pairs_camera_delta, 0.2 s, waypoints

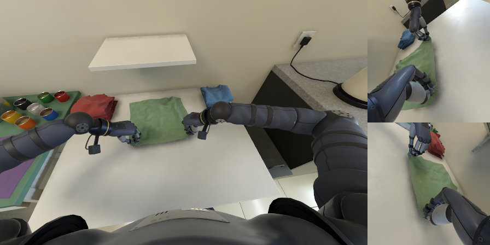R 29 49 596, 0 60 80, -86 -41 31, 0, tips 14 38 125, 22 49 125, 4 49 125, -13 47 122, -28 49 110. L -232 89 569, 0 60 80, -88 38 -29, 0, tips 15 -41 123, 21 -55 125, 4 -53 124, -13 -51 122, -28 -53 109. Base. Camera 551, 0 -60 -80

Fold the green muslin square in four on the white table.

R: position x=+0 y=+0 z=+0 thumb thumb_x=+1 thumb_y=+12 thumb_z=-3 index index_x=-1 index_y=-6 index_z=-2 middle middle_x=+0 middle_y=-3 middle_z=-1 ring ring_x=+0 ring_y=+1 ring_z=+0 little little_x=+0 little_y=+0 little_z=+0 | L: position x=+0 y=+0 z=+0 rotation rx=-0.1 ry=+0.0 rz=+0.0 thumb thumb_x=+0 thumb_y=-3 thumb_z=-1 index index_x=+0 index_y=+5 index_z=-1 middle middle_x=+0 middle_y=+1 middle_z=+0 ring ring_x=+0 ring_y=+1 ring_z=+0 little little_x=+0 little_y=+1 little_z=+0 | base forward=+0 left=+0 turn_left=+0.0
